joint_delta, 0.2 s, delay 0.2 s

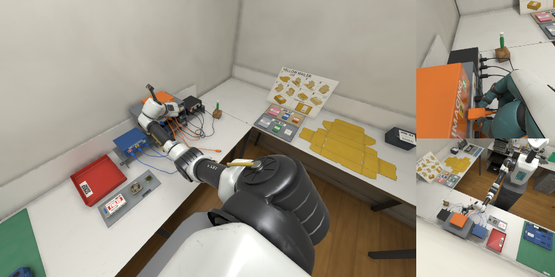R joints 43 7 58 -38 -75 124, 653 -427 244, 67 -15 -73, -33 -94 -10, 2, tips 12 35 123, 20 60 126, 7 45 63, -10 43 56, -22 42 51. Torso joints 447. Base. Head -50 48. Camera 42 -64 748, 43 -51 -75, -77 -64 0

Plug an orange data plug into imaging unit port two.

R501502497501503501498t508510497i498487495m500500500r500500500l501500500 B500500500 E501500
